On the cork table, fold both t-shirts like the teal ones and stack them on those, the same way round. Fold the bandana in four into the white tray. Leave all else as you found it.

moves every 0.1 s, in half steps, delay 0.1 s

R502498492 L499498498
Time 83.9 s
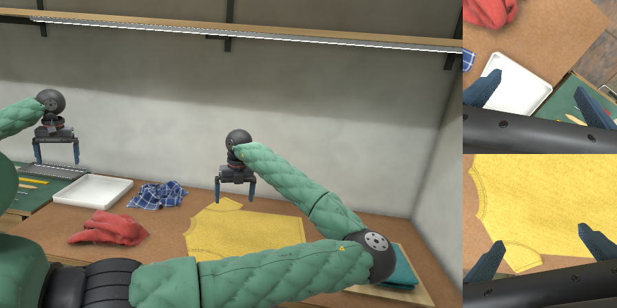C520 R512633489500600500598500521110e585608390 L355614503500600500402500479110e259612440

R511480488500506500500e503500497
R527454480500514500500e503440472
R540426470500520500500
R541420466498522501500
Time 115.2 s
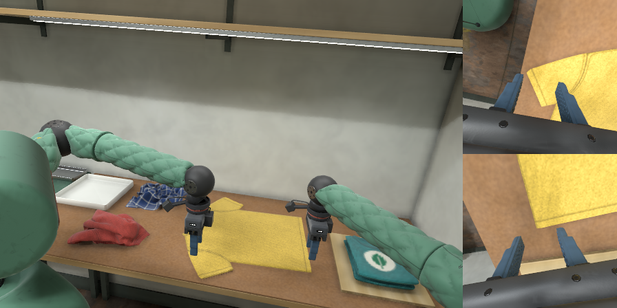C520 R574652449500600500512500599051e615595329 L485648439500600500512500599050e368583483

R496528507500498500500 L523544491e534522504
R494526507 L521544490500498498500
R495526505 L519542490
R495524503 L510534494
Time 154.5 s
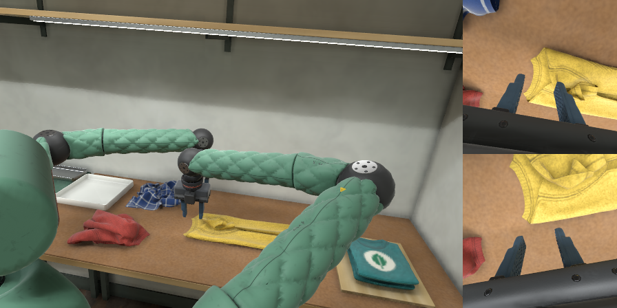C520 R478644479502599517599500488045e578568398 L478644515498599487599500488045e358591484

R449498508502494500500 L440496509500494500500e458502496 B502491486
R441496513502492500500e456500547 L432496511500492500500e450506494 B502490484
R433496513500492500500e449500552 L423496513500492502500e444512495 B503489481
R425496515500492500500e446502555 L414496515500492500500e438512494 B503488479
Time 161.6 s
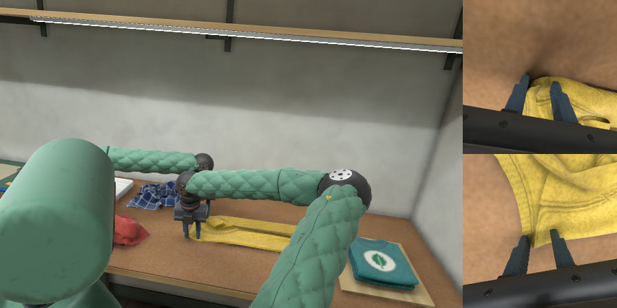C520 R478668483507599508599494488031e572577406 L483668517504599490599495488033e359605489

R511498496500500500490 L514502495500500500490
R505498497500500500490
R500498498500500500494 L500502498500500500492
hold
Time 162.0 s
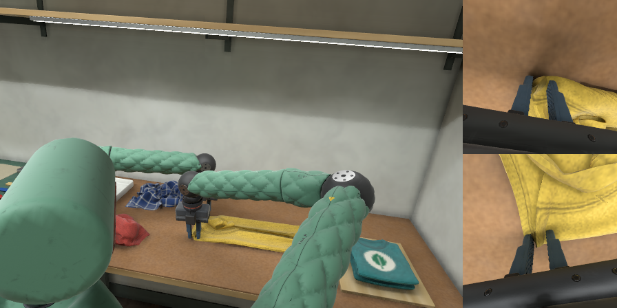C520 R479668482506600508599495489020e573578405 L485668517504599491599495488023e361605490

hold
hold
R507498497502500500484 L505502497500498502485
R511498496 L509502496
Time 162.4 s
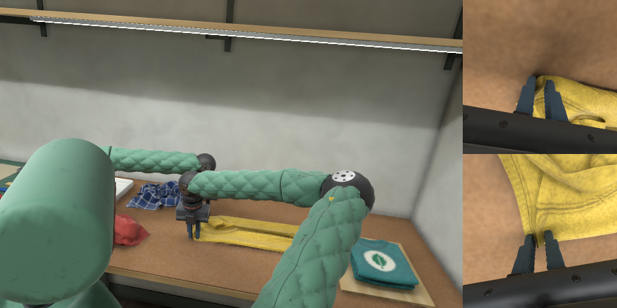C520 R480668482506599508599494489006e573578405 L486668517504599491599495488006e361605490

L509502496
hold
hold
hold
R509478496 L509478496
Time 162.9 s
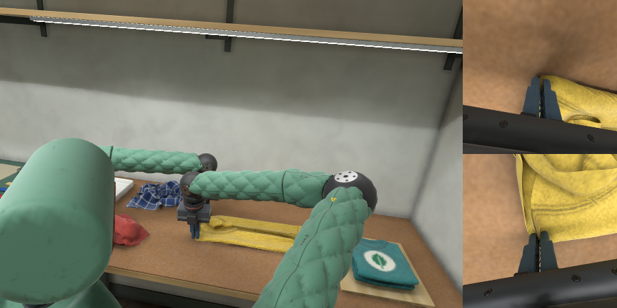C520 R481668482506599508599495489004e574578404 L486668517504599491599495489004e362605490

R518456494 L518454494
R522444493500500502500e514484485 L524442493e532478505
R524444493e516488483 L524442493501502502500
R526446494501500504500e519490482 L526444494501502504500
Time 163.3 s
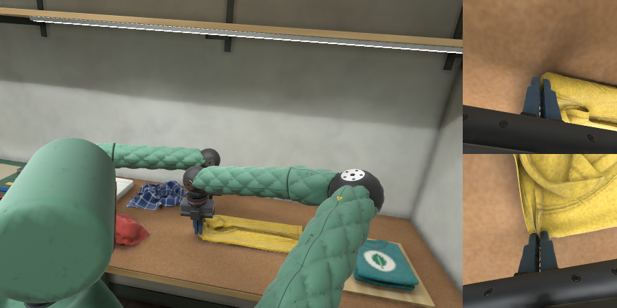C520 R484661482506599508599495489004e577574401 L490661516503599490599495489004e365601490

R530448495501500504500 L528448494501500504500
R534448496501500504500 L534448496501500504500
R536452494501500506500 L536450494503500507500
R539454493501500506500 L539452493502500509500
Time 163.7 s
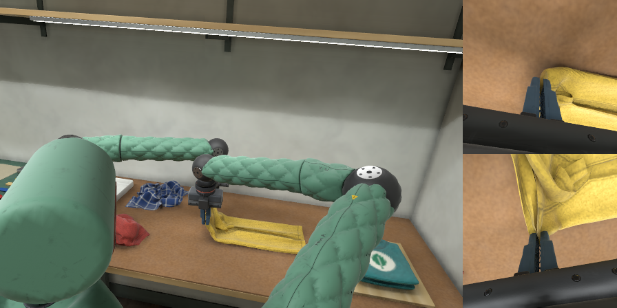C520 R490650481503600509599498489004e582570395 L495651516501600491599498488004e372596491

R543456492501500506500 L541456493502500509500
R545456492500500508500 L545456492500500508500e567476501
R543462492500500508500e531508472 L543462492501500506500
R528476494 L528474494503500505500
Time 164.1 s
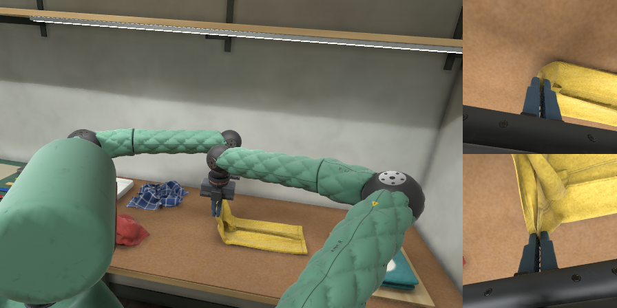C520 R499642480498600509599503489004e590570387 L504642515495600492599504488003e383590492

R509488496501500502500
L498498500500500500500
hold
R500498498
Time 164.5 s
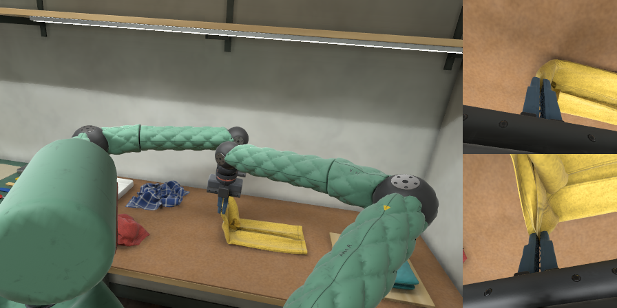C520 R502639480495599510599506489004e593569384 L507639514493599493599506488003e388588491

hold
hold
hold
L499496498
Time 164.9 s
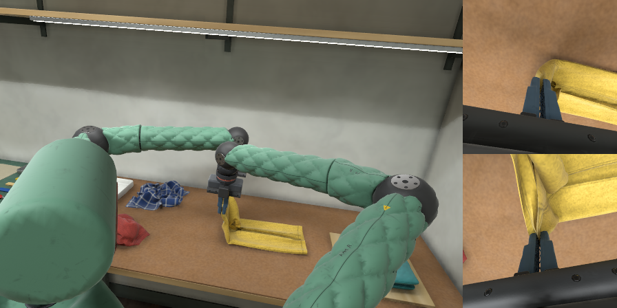C520 R502639480495599510599506489004e593569384 L508639514493599492599506488003e388588491

hold
hold
hold
R522484495501500504500 L522484495501500504500
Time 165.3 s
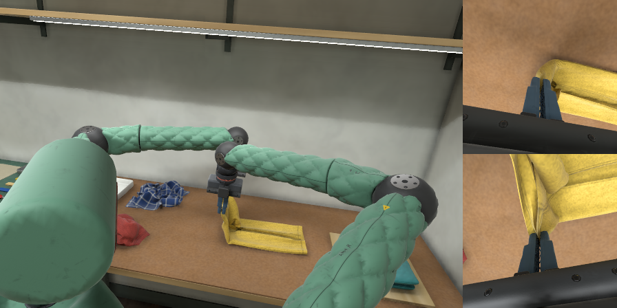C520 R502639480495599510599506489004e593569384 L507639514493599492599506488003e388588491

R543472492500500508500 L543472492502500509500
R558468491502500511500 L558466489502502511500
R556472490502500511500e534520469 L554472490502502511500
R555476492502500511500e537524466 L551476492504500511500
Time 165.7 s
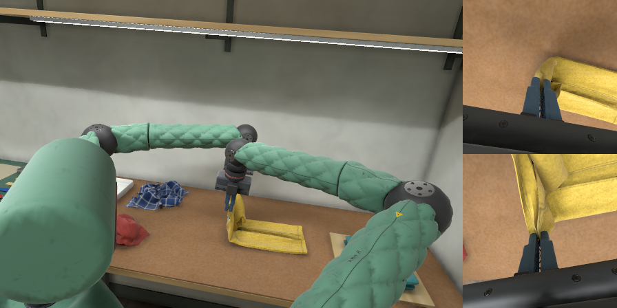C520 R509635479491599510599510489004e599571379 L515635513488599493599511488003e397585491

R553478492502498511500e534526467 L551478493504500511500
R556484490502498511500e537530466 L555482492504500511500
R558488491502500511500e534532467 L556488490504500511500
R560492491501500513500e534536467 L558492491503500513500e595488479
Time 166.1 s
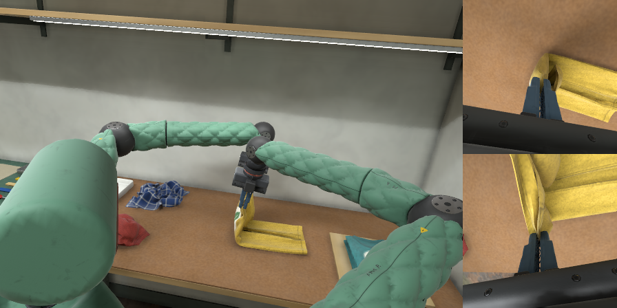C520 R521631477483598511598518490004e606574370 L526631512480598494597519488003e412581489

R556494490501500513500 L555494492501502513500e597476471
R553498492502500511500 L553496492502502511500e593482471
R553502492502500511500 L551502492504500509500e595498473
R553506494502500511500 L551508492504500511500e594502469
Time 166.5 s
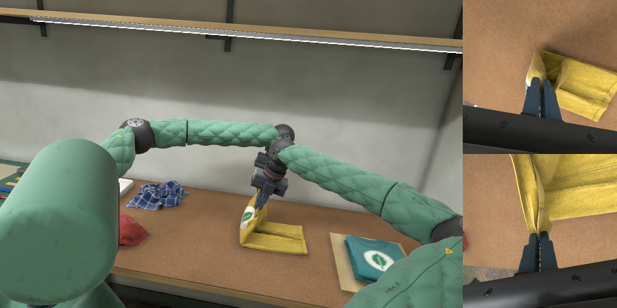C520 R534630476475596512596527490004e614579361 L538630511472596495595528488003e430576484

R553510494502500511500 L551510492502500511500e599500464
R551516492502500511500 L549514493502500511500e595508463
R549518493502500511500 L546516495502500509500
R546520495502498509500 L545520494502502509500
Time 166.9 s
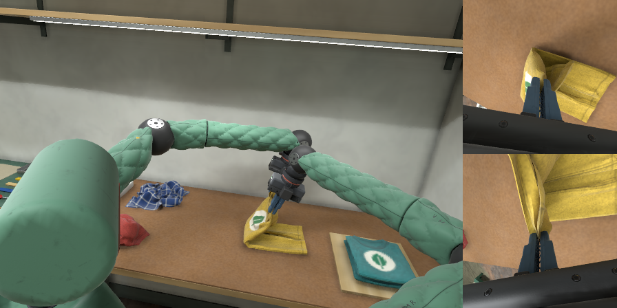C520 R545633474467593513593534491004e619586354 L549633509464593496593535488003e446574477

R543524494502498509500 L542524496502502509500
R541528493502500509500 L541530493502500509500
R541530493501500506500 L539530493503500507500
R538532495501500506500e508530492 L534534494503502507500
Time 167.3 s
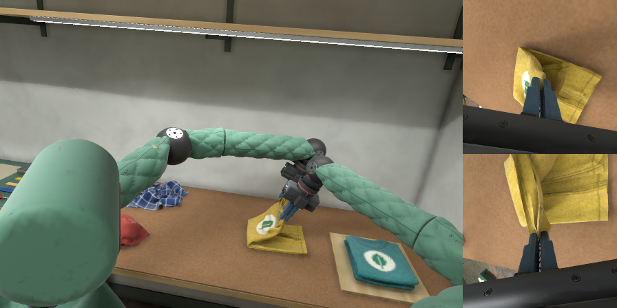C520 R555639473461591515591541492004e623593348 L559638508458591497590541488003e460579472

R534534496501500506500e508534492 L532536495503502507500
R530536495501500504500e508538492 L530536497501500504500
R528540496501500504500e504534499 L528540496501500504500
R525542498e505536497 L524542495
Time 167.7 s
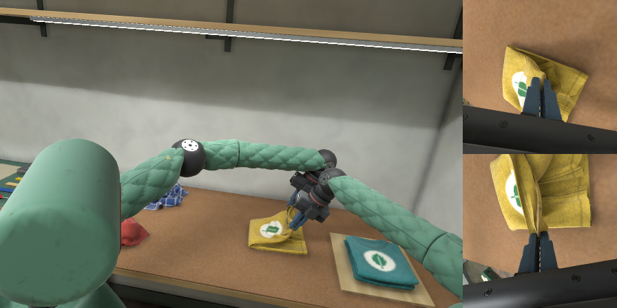C520 R563646472457589515589545492004e626599343 L567647507454589498588545488003e472586466

R523542497501500502500e504538499 L520544494501500502500
R519542496e502532500 L517542498
R515540495 L513540497e555554466
R507524497 L505526495
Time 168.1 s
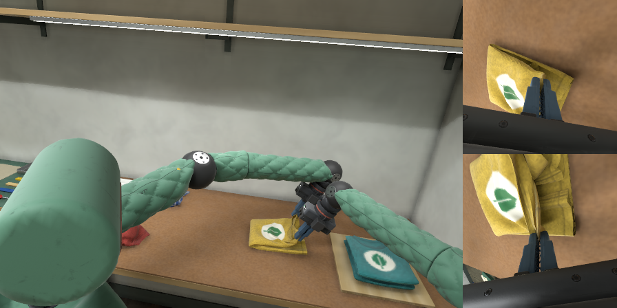C520 R569656472455588516588546493004e627604341 L573656507452588499587547489003e480594462

L499502498
hold
hold
hold
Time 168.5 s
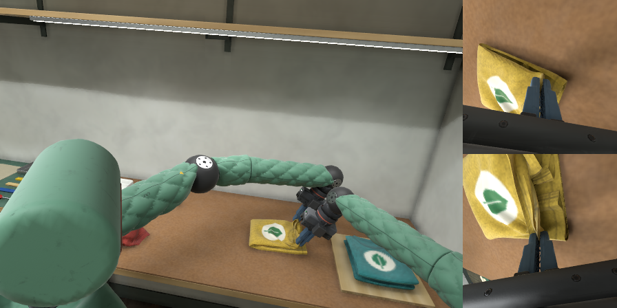C520 R570660471455588516588546492004e627605340 L574660506453588499588547488003e481595461

L496498499500500502500
R496498501 L496498499
hold
hold
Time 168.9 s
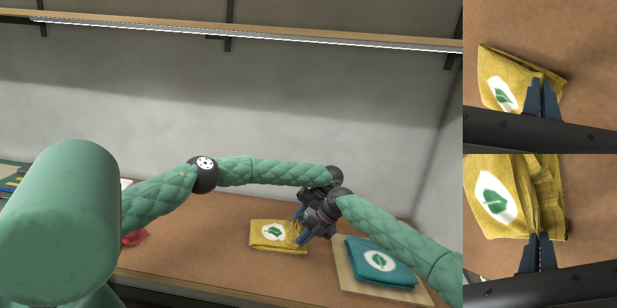C520 R570660472455588516588546492004e627605341 L574660506452588499587548488003e482596460

hold
hold
R499498498500500502531 L497500497500500500531
R499500496 L499502498
R499502496500500500500 L498502500
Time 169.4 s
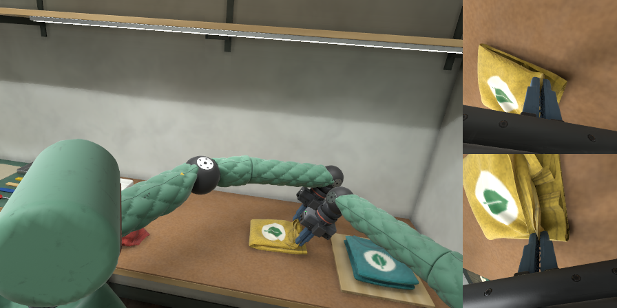C520 R570660472455588516588547492004e627605341 L574660506452588499587548488003e482596460

R499502498 L499502498
R509498496 L507498496
R524494495 L520496492500500498500
R534488494500500492500 L531488491500500492500
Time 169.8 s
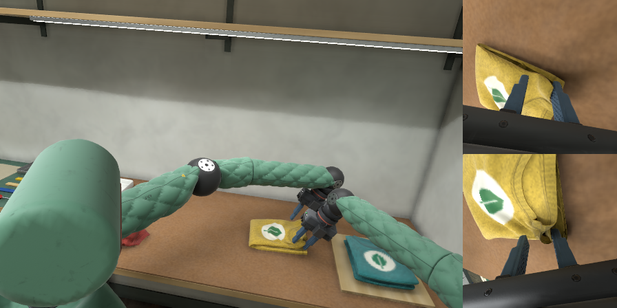C520 R571661471455588516588547492035e628606340 L575661506452588498587548488034e484597459

R539480493498500483500 L535480492498500483500
R534466494496502474500 L530468493496500474500
R528456496494502466500 L524460495496498466500
R515450497495502462500 L513454499495498462500e463478528
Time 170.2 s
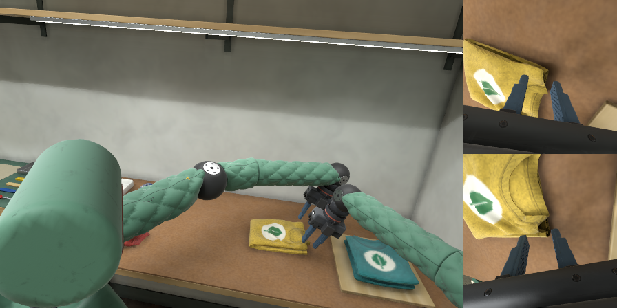C520 R579657470464592514592537491035e628602339 L583657505462592497592538488034e486597457

R502452499495502462500 L500454500495498462500e445478541
R490464500494502464500 L490462500496498464500
R481480502495502470500 L482478500495498470500
R485490503498500483500 L485490501496500483500
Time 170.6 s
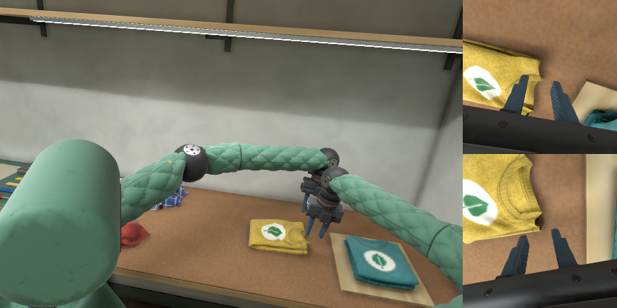C520 R581649470490599511599511489035e624589343 L585649505487599494599512488034e470588468

hold
L499496494500500498500
R499498498 L497496497
R494496499
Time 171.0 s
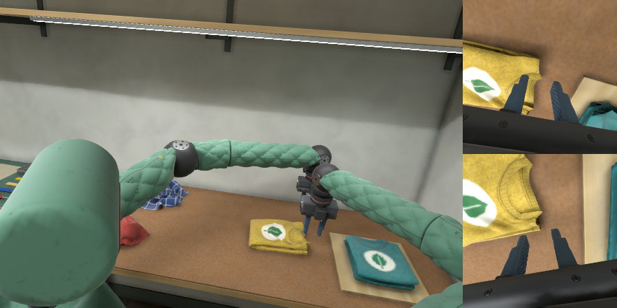C520 R580648470498599510599503489035e623587345 L584648505495600492599504488034e464588472

hold
hold
L496496499
R496496499 L494496499
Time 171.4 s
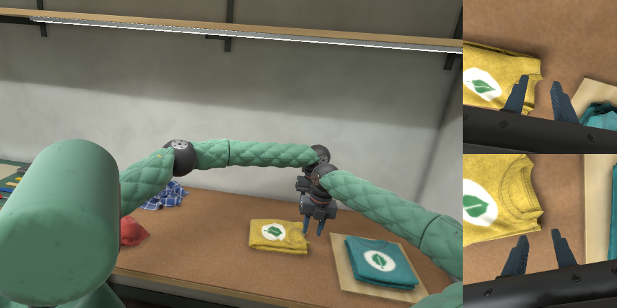C520 R579648470498599510599503489035e623587345 L583648505495600492599504488034e463588472

hold
hold
hold
R487514503500500502515e495514519 L486514499498500501515
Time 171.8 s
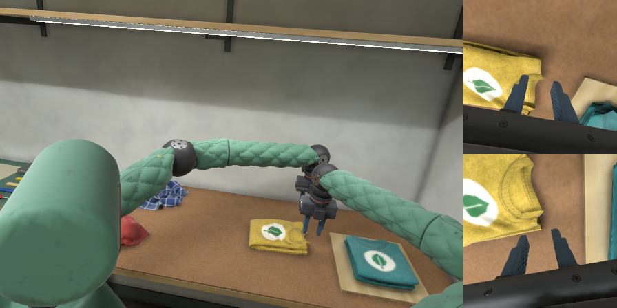C520 R579648470498599510599503489035e623587345 L583648505495600492599504488034e463588473

R477530509499500504500e494520527 L474532496497500505500
R473540512499500504500e493526531 L469540499497500505500
R475536511501500504500e494526527 L474536498497500505500
R485530505 L482530496
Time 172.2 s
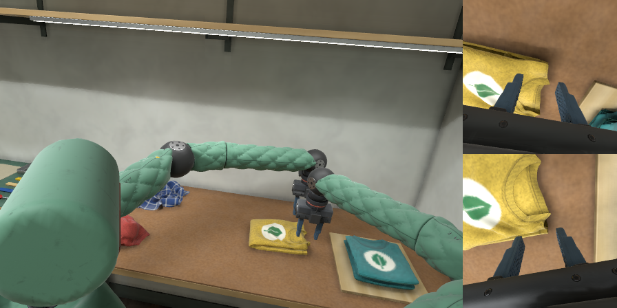C520 R575653472495599509599506489050e622589348 L579654505492599491599507488049e460590474

R494522501 L493522496
R498518500 L496518499
R498516500 L496518499
R496518499 L496518499e522526493
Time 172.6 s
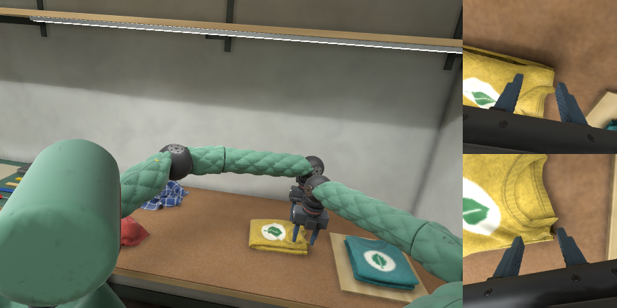C520 R574659472494599510599507489050e622592349 L577659505491599490599508488049e460593476

R496518499 L498516500e523524491
Le521522490
hold
L497496497
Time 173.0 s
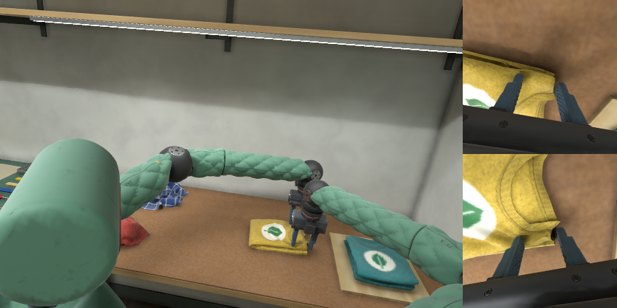C520 R574663472494599510599507489050e622593350 L577663505491599490599508488049e460595476

hold
hold
R498498500 L498498500
hold
